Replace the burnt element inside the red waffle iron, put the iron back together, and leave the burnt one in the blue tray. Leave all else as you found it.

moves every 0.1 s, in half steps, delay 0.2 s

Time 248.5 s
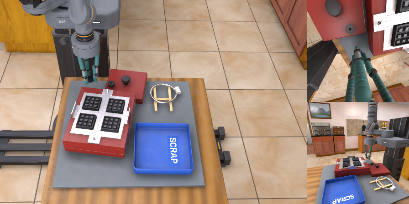C547 R449745507500600500542500409026e441615512

R500524500
R502514499
R500506500
Re450510537
Re452508535
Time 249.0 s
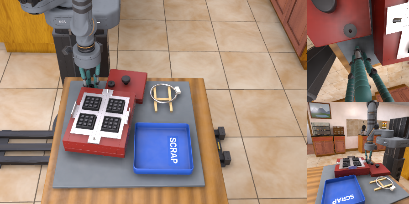C547 R449754507500600500541500409026e444621510

Re452508535
hold
hold
R500500500500500500514
hold
hold
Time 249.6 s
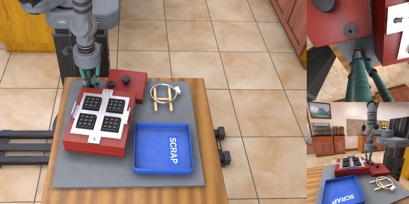C547 R449754507500600500541500409026e444621510

hold
hold
hold
R500498500
R500486500
R500470500
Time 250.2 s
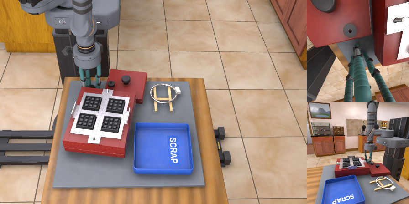C547 R449754507500600500541500409040e444621510

R499444498500502500500
R500422494498508501500
R499416488498518501500
R495424483496530501500
R494442479496536501500e440472538
